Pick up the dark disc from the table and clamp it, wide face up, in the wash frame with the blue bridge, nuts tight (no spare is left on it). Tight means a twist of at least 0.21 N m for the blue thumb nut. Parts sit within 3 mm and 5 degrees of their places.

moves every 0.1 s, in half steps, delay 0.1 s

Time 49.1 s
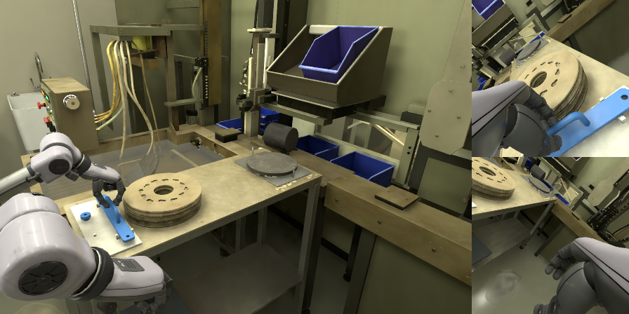C524 R458607339500600500568500573047t515516624i523577625m505578625r489540566l473537559e375593296 L404624447500600500421500439011t515466624i522440626m505440626r489460566l473462560e323601387

Lt500496500i500501499m500501499
L500498500t501498499i500502499m500501499
Lt501493497i500504498m500503498r500500498l500500498
L500496500t501489496i499507498m500505498r500500497
L500492500m500505498r500500497l500500497
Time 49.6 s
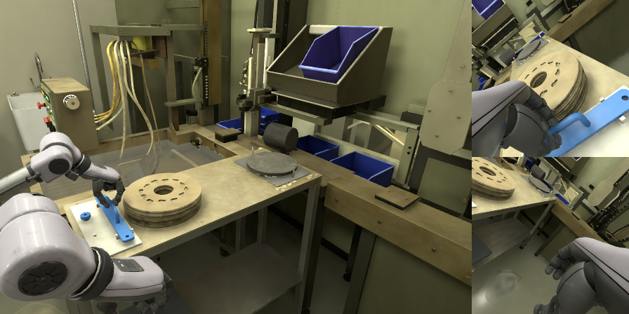C524 R458607339500600500568500573047t515516624i523577625m505578625r489540566l473537559e375593296 L404624447500600500421500439008t515465624i521442625m505442625r489460564l473462558e323601387

L500486500r500500497
L502478501r500500497l500500498
L502466501r500500497l500500498
L502456501r500500497l500500498
L500448500
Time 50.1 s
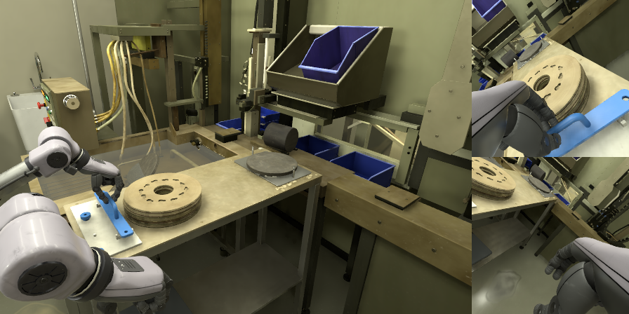C524 R458607339500600500568500573047t515516624i523577625m505578625r489540566l473537559e375593296 L404618447500600500421500439008t515465624i521442625m505442625r489460560l473462555e324598388

L500446500r500499497l500499498
L500448500
L500456500
L502474501r500499499l500499498
hold
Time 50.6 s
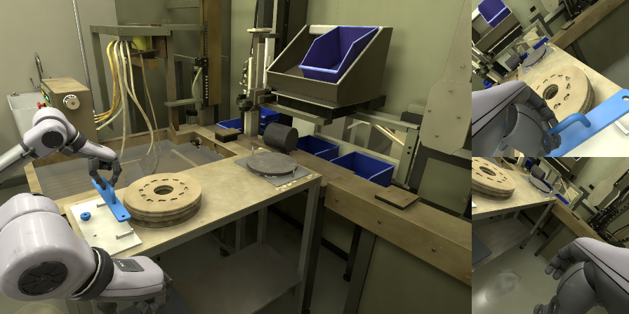C524 R458607339500600500568500573047t515516624i523577625m505578625r489540566l473537559e375593296 L404606447500600500421500439008t515465624i521442625m505442625r488458557l473461552e327593389

hold
hold
L499498502
hold
B502500500
B506501500
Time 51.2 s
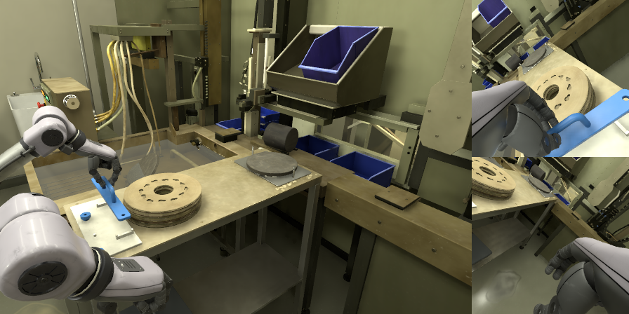C524 R458607339500600500568500573047t515516624i523577625m505578625r489540566l473537559e375593296 L404607447500600500421500439008t515465624i521442625m505442625r488458556l472461551e327593389

B513502500
B519504500
B526505500
B532506500
B538506500
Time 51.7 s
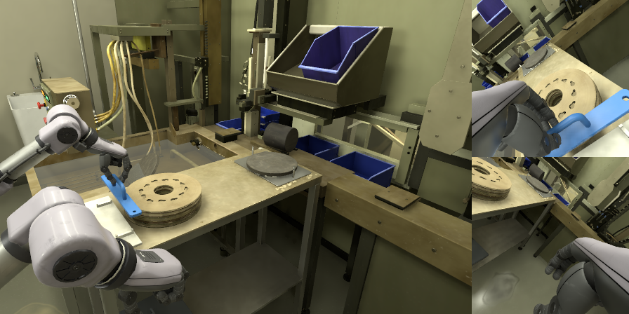C524 R467607346500600500568500573047t515516624i523577625m505578625r489540566l473537559e384593303 L413607454500600500421500439008t515465624i521442625m505442625r488458556l472461551e336593396

B544507500
B550509500
B554510500
B558510500
B562511500
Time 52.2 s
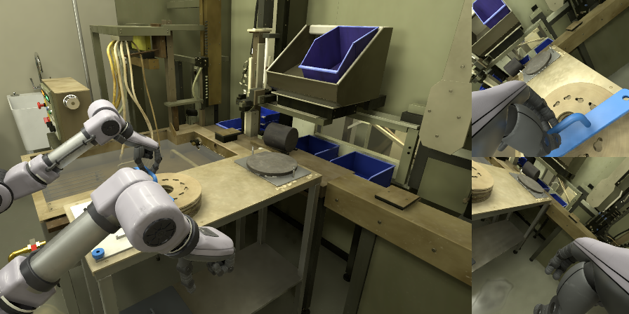C524 R489607362500600500568500573047t515516624i523577625m505578625r489540566l473537559e405593319 L435607471500600500421500439008t515465624i521442625m505442625r488458556l472461551e357593413

B565511500
B568512500
B571512500
B572512500
B573513500
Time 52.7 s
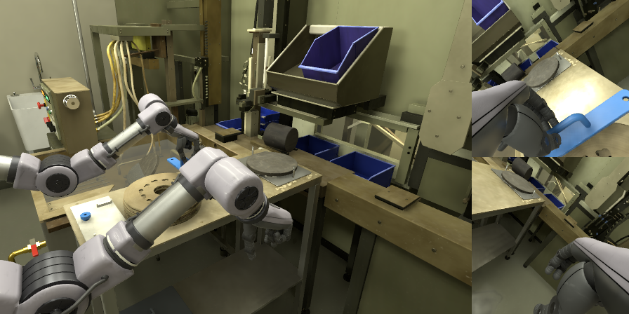C524 R519607385500600500568500573047t515516624i523577625m505578625r489540566l473537559e435593341 L465607493500600500421500439008t515465624i521442625m505442625r488458556l472461551e387593435

B573513499
B572513499
B571512500
B571512500
B569512500
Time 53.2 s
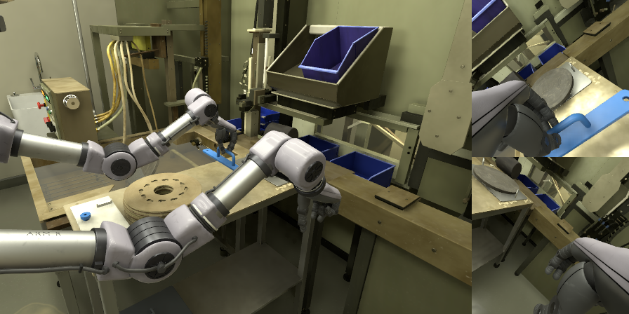C524 R550607408500600500568500573047t515516624i523577625m505578625r489540566l473537559e466593365 L496607517500600500421500439008t515465624i521442625m505442625r488458556l472461551e418593459

B566512500
B563511500
B557510500
B553509500
B549508500
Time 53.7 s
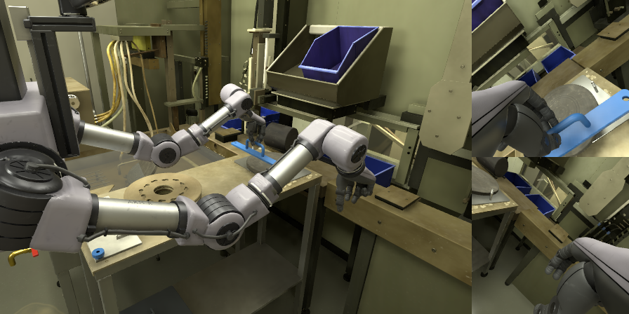C524 R576607428500600500568500573047t515516624i523577625m505578625r489540566l473537559e493593385 L523606537500600500421500439008t515465624i521442625m505442625r488458556l472461551e445593479

B543507500
B539507500
B532506500
B526505500
B519503500
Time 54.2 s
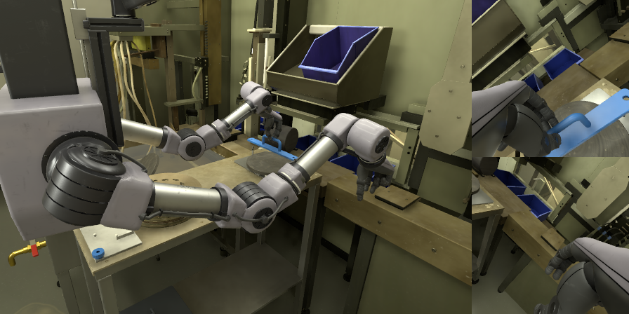C524 R592606440501600500568500573047t515516624i523577625m505578625r489540566l473537559e508593397 L538606549500600500421500439008t515465624i521442625m505442625r488458556l472461551e460593491

B513502500
B506501500
hold
hold
hold
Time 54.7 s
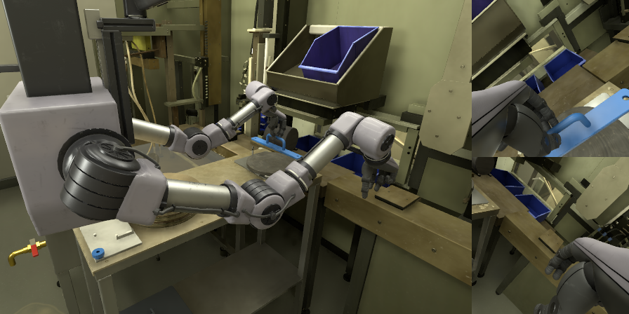C524 R594607442500600500568500573047t515516624i523577625m505578625r489540566l473537559e511593399 L541607551500600500421500439008t515465624i521442625m505442625r488458556l472461551e463593493

hold
hold
hold
L492514498
L486526496502500501500
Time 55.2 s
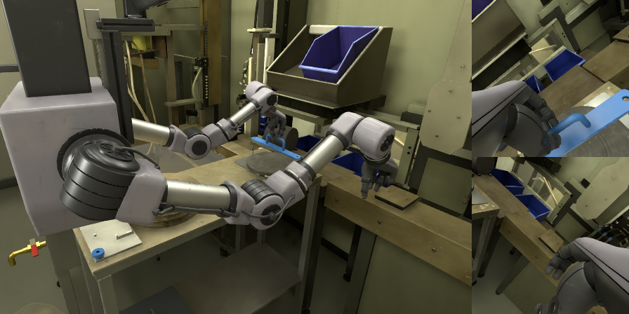C524 R595607442500600500568500573047t515516624i523577625m505578625r489540566l473537559e511593399 L540607551500600500421500439008t515465624i521442625m505442625r488458556l472461551e463594492

L486534496
L493526497
L498514499
hold
hold
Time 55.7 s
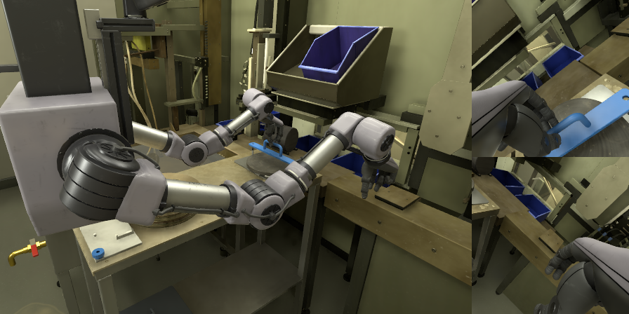C524 R595607442500600500568500573047t515516624i523577625m505578625r489540566l473537559e511593399 L539613550500600501421501439008t515465624i521442625m505442625r488458556l472461551e461599491

L500500500
hold
L499500502
L499502502
L500504500499498502500
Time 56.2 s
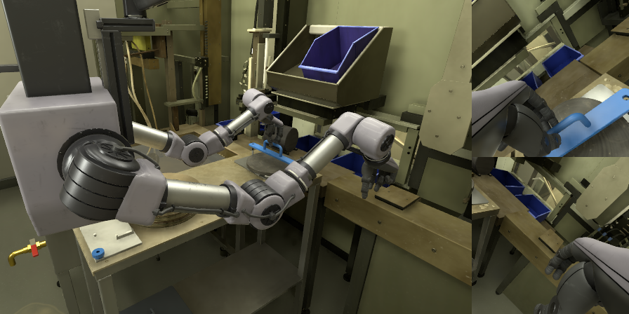C524 R595607442500600500568500573047t515516624i523577625m505578625r489540566l473537559e511593399 L538614550500600501421500439008t515465624i521442625m505442625r488458556l472461551e460599491

L500504500
L502506501500500500500
L500510500
L500512500
L500510500
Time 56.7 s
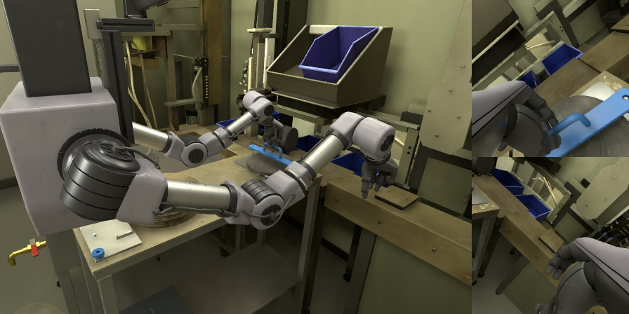C524 R595607442500600500568500573047t515516624i523577625m505578625r489540566l473537559e511593399 L538616550499600501421500439008t515465624i521442625m505442625r488458556l472461551e460600491

L502506501
hold
hold
L500498500
L500500500
L500506500
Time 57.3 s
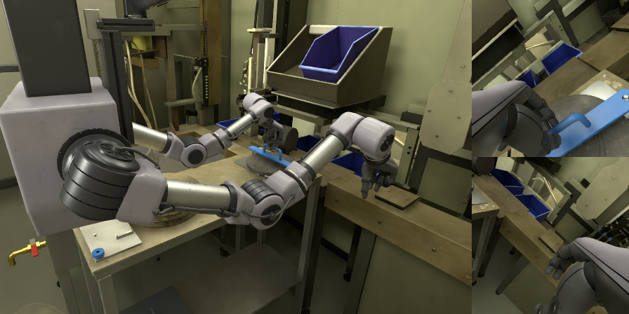C524 R595607442500600500568500573047t515516624i523577625m505578625r489540566l473537559e511593399 L538617550499600501421500439008t515465624i521442625m505442625r488458556l472461551e460600491

L500512500
L500516500499500497500
L500516500t502492498i500505499m500503499l500499500
L499510502t501497500i500502500m500501500
Lt500501500i500499500m500499500l500501500
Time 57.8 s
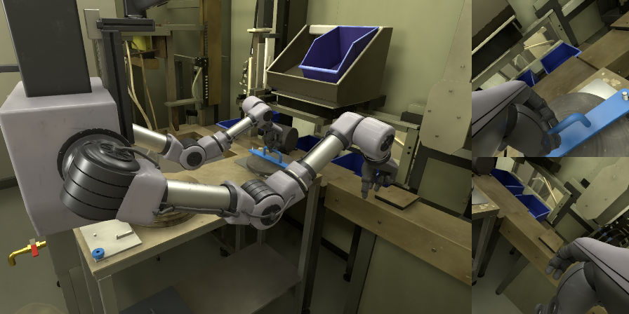C524 R595607442500600500568500573047t515516624i523577625m505578625r489540566l473537559e511593399 L538621550501600500421500439008t515465624i521442626m505442625r488458556l472460551e459602490

Ll500501500
Lt500500499
Lt500501500i500499500m500499500
Lt500503500i500497500m500497500
Lt500507500i501491500m500493500r500501503l500501502
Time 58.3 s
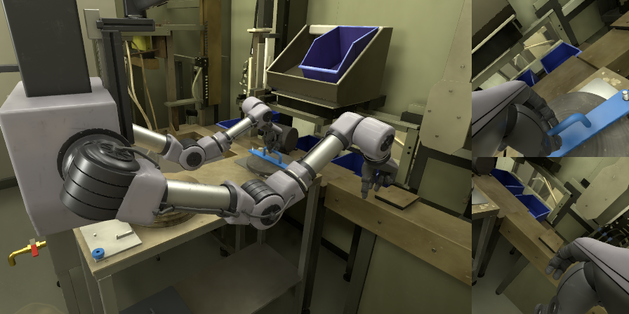C524 R595607442500600500568500573047t515516624i523577625m505578625r489540566l473537559e511593399 L538621550501600500421501439012t515468624i522441626m505440625r488458556l472461551e459602490

Lt500510500i501489500m500490500r500501505l500501505
Lt500511500i501488500m500488500r500502506
Lt500511500i501489500m500488500r500501506l500501505
hold
Lt500504500r500500503l500500503
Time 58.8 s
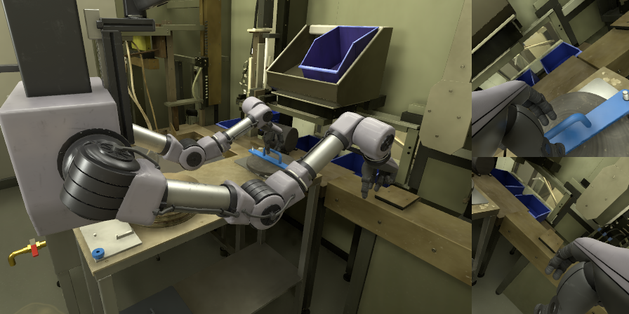C524 R595607442500600500568500573047t515516624i523577625m505578625r489540566l473537559e511593399 L538621550501600500421501439042t515482624i523424626m505424625r489460564l473463557e459602491

hold
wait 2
L500498500
hold
L500494500
L500482500
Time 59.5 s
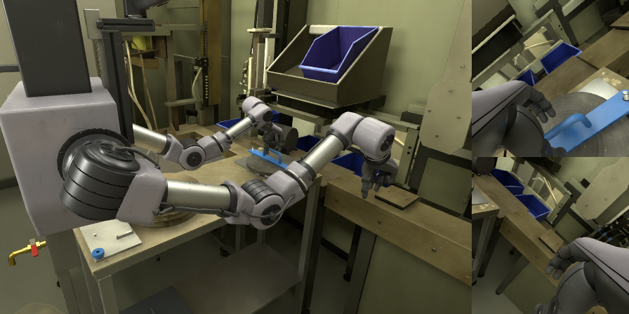C524 R595607442500600500568500573047t515516624i523577625m505578625r489540566l473537559e511593399 L538621550501600500421500439047t515484624i523422626m505422625r489460566l473462560e459602491

L501468498
R499500502 L502462496500502500500
R496502505500496500500 L502466492499506502500
R488506512500490500500 L505480480500516500500
R481508518500486500500 L509494467500528500500
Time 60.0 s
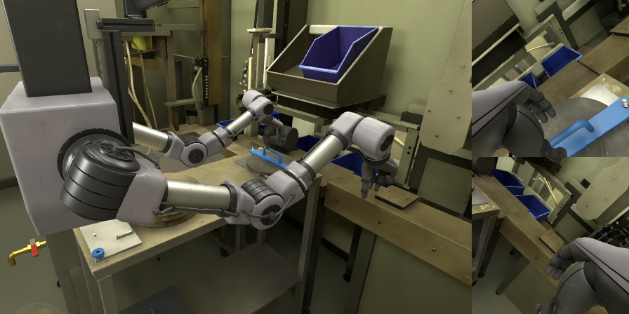C524 R594607443501600500567500575047t515516624i523577625m505578625r489540566l473537559e511593399 L539613549500600500419500441047t515484624i523422626m505422625r489460566l473462560e461599491

R477510522500482500500 L509504456500534500500
R476512524500482500500 L510504454500534500500
R475512526500482500500 L511506452500536500500
R475512526500480500500 L512506455500538500500
R476510524500480500500 L512506455500536500500
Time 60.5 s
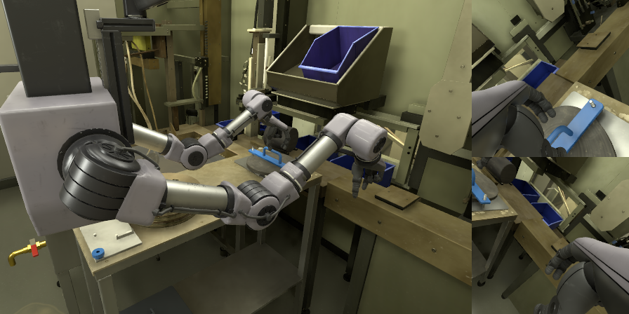C524 R588610449501600500554499584047t515516624i523577625m505578625r489540566l473537559e508595402 L542614537500600501405501469047t515484624i523422626m505422625r489460566l473462560e461601488

R477510522500482500500 L510504454497534501500
R476510524500482500500 L511504452497536501500
R475512526499480502500 L512504455500536500500
R475512526499480502500 L512504455500536500500
R476510524500480500500 L511504452498536499500
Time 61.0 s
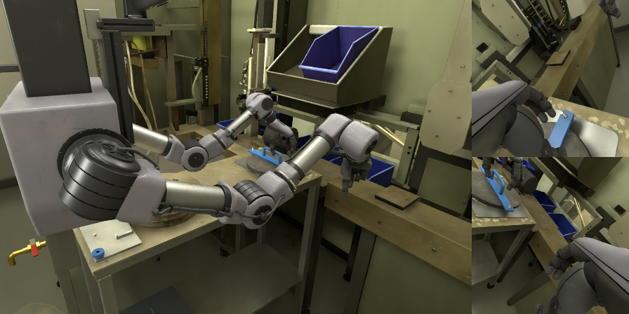C524 R581613455500600500538500593047t515516624i523577625m505578625r489540566l473537559e506595404 L545615525500600501400500502047t515484624i523422626m505422625r489460566l473462560e462601485

R476512524500480500500 L510504454498536499500
R475512526500482500500 L510506454500536500500
R476510524500482500500 L512504455500536500500
R477510522500482500500 L511504457500534500500
R480510519502484501500 L510504463500528500500
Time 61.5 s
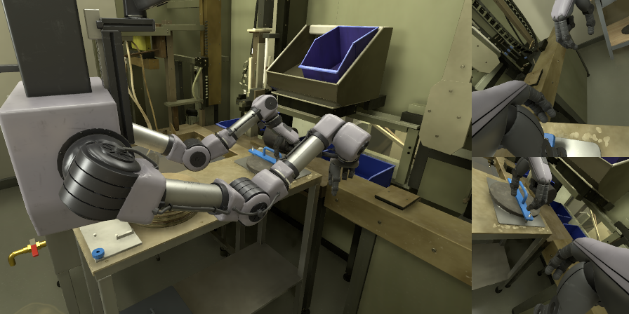C524 R575615461501600500521500598047t515516624i523577625m505578625r489540566l473537559e504596407 L548616513501600501406500535047t515484624i523422626m505422625r489460566l473462560e465598483

R484508517502488501500 L506504472499522502500
L504502482497514501500
hold
R500500500
hold
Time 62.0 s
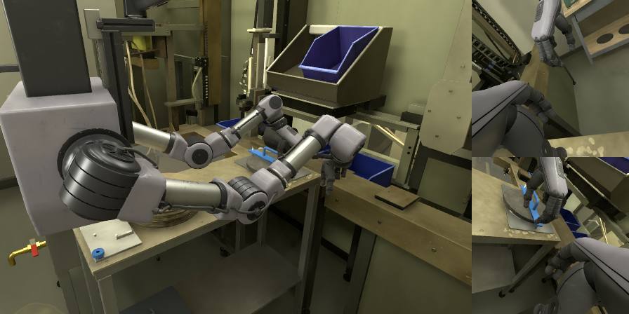C524 R572617464501600500514500599047t515516624i523577625m505578625r489540566l473537559e503596408 L549617507500600500412500547047t515484624i523422626m505422625r489460566l473462560e466596482

hold
B496500500
B490501501
B483501502
B477502502
B470502502
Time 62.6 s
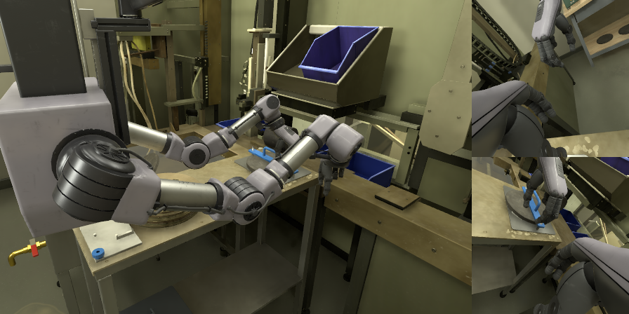C524 R567617463501600500514499599047t515516624i523577625m505578625r489540566l473537559e497596406 L544617506500600500412500547047t515484624i523422626m505422625r489460566l473462560e460596480

L498500499 B464503503
B459503504
B454503504
B447503505
B442504505
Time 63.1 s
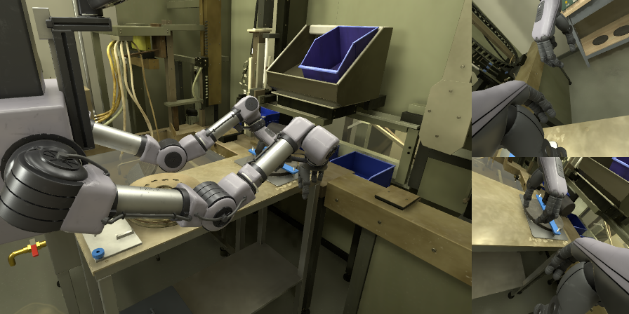C524 R547617457501600501513499599047t515516624i523577625m505578625r489540566l473537559e476596398 L524616500500600500411500546047t515484624i523422626m505422625r489460566l473462560e437596471

B439505506
B435505506
B432505506
B429505506
B426505507
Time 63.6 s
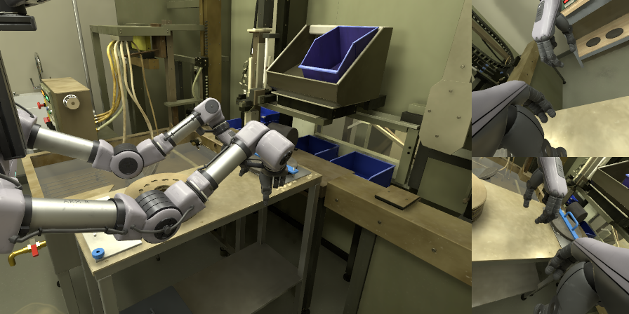C524 R514617446501600500510500599047t515516624i523577625m505578625r489540566l473537559e444596385 L490617488500600500410500544047t515484624i523422626m505422625r489460566l473462560e404596458

B426505507
B425505507
B425505507
B426505507
B427505506
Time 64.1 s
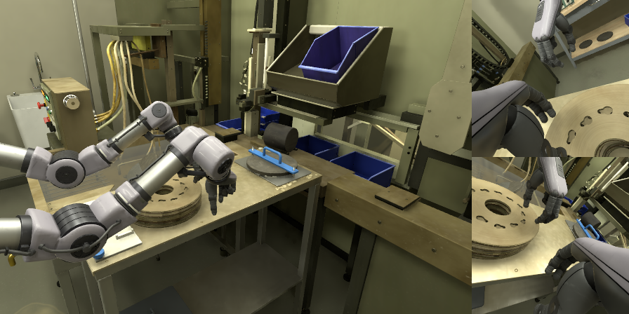C524 R476617433501600500508500600047t515516624i523577625m505578625r489540566l473537559e408596370 L451617474500600500409500542047t515484624i523422626m505422625r489460566l473462560e366596442

B430505506
B433504506
B435504506
B439504505
B444504505
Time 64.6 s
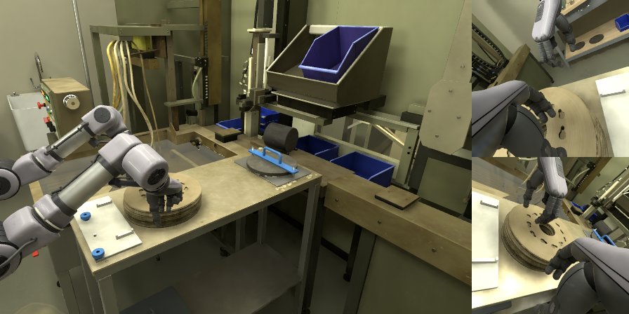C524 R442617419501600500506500600047t515516624i523577625m505578625r489540566l473537559e376596356 L416617460500600500408500540047t515484624i523422626m505422625r489460566l473462560e333597427

B447504505
R502498501 B452504505
B459503504
B465502503
B471502502
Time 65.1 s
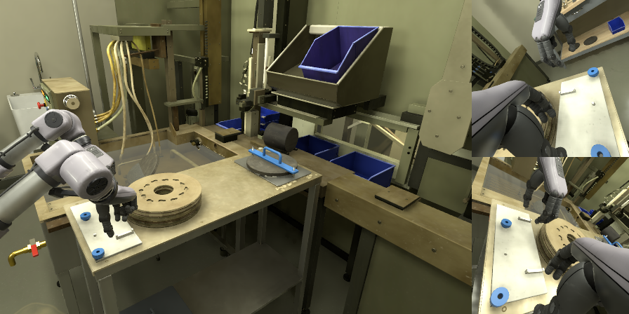C524 R418617410500600500504500600047t515516624i523577625m505578625r489540566l473537559e355596346 L391617450500600500408500538047t515484624i523422626m505422625r489460566l473462560e310597416

B477502502
B484501502
B491501501
hold
hold
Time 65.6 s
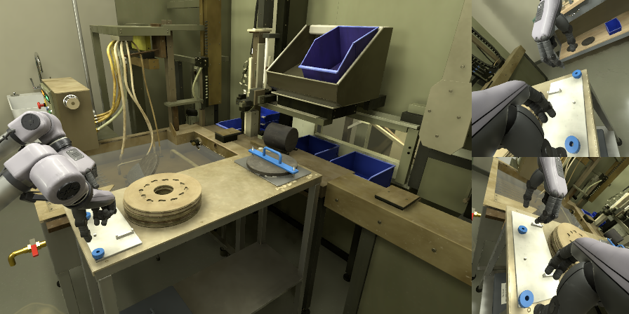C524 R410617406501600500503499600047t515516624i523577625m505578625r489540566l473537559e348596343 L383617447500600500407500538047t515484624i523422626m505422625r489460566l473462560e303597412

hold
hold
hold
R497520501 L498520499
R495542502 L497542501
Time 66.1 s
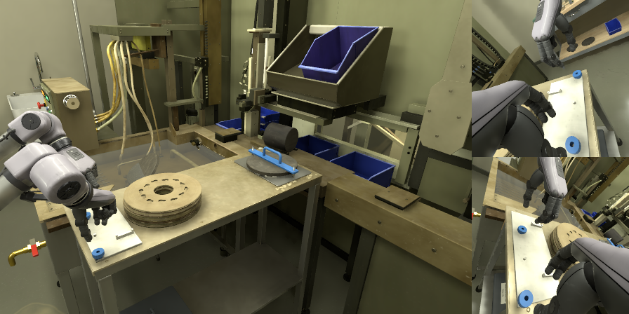C524 R410617406501600501503499600047t515516624i523577625m505578625r489540566l473537559e348596343 L383617447500600500407500538047t515484624i523422626m505422625r489460566l473462560e303597412

R491558500 L494556499
R491558500 L494558499
R496550500 L498550499
R499538502 L500540500
R502534501 L502532501
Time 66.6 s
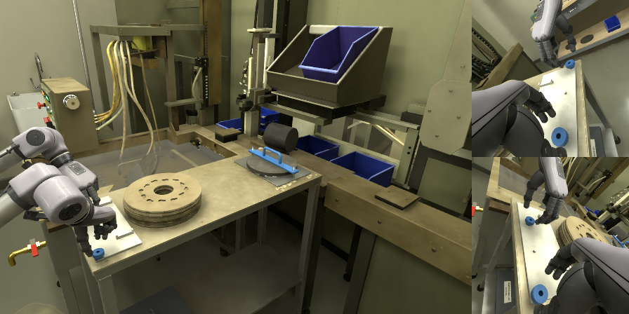C524 R409631407500600500503500600047t515516624i523577625m505578625r489540566l473537559e345602341 L382630447500600500407500538047t515484624i523422626m505422625r489460566l473462560e300602411

R500530500 L500530500
R500520500 L498520499
R500506500
L502498501
hold
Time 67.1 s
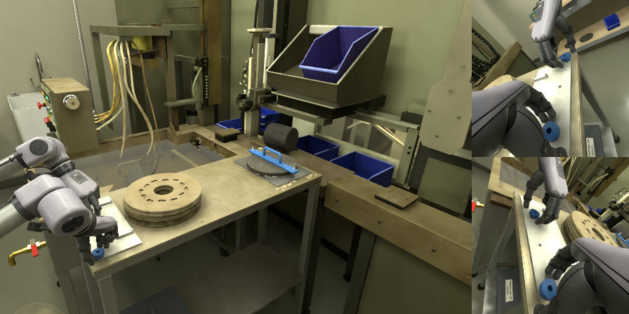C524 R409636407501600501503499600047t515516624i523577625m505578625r489540566l473537559e344603341 L382636447500600500407500538047t515484624i523422626m505422625r489460566l473462560e299604411

Rt500502500i500498500m500499500 Lt500497500i500502500m500501500
Rt500505500i500495500m500495500 L502500501t500494500i499506500m500505500
hold
Rt500504500i500495500m500495500 L502498501t500496500i499506499m500505500
Rt500503500i500495500m500495500 Lt500497500i499506499m500505500
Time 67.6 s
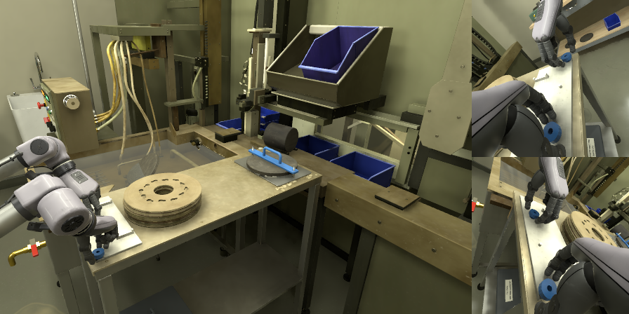C524 R409636407501600501503499600038t515520624i523573625m505574625r489540566l473537559e344603341 L382635447500600500407500538037t515479624i523428626m505427625r489460566l473462560e299603411

Rt500503500i500495500m500495500 Lt500497500i500505500m500505500
Rt500503500i500495500m500495500 Lt500497500m500505500
Rt500504500i500495500m500495500 Lt500497500i500504500m500505500
Ri500495500m500495500 Lt500496500i500505500m500505500
Rt500504500i500495500m500495500 Lt500496500i500505500m500505500
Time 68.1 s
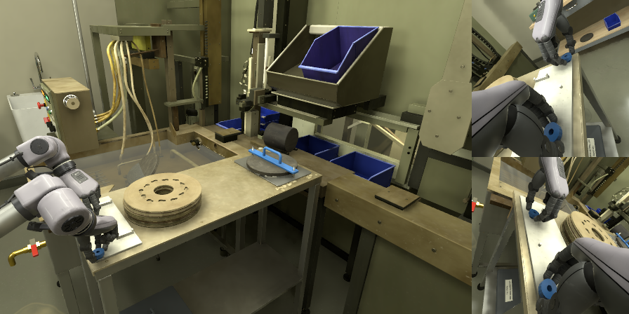C524 R409636407501600501503499600026t515524624i522565625m505566625r489540566l473537559e344603341 L382635447500600500407500538026t515475624i522435625m505434625r489460566l473462560e299603411

Rt500501500i500499500m500499500 Lt500498500i500501500m500501500
Rt500507499i500497499m500498499r500500498l500500499 Lt501492498i500503498m500503498r500500498l500500498
Rt501513497i500495498m500496498r500500497l500500497 Lt501487497i500505498m500505497r500500497
Rt501515496i500494498m500494497r500500497 Lt501486496i500506498m500506497r500500497l500500497
Rt501515496i499492498m500492497r500500497l500500497 Li499507498m500508497r500500497
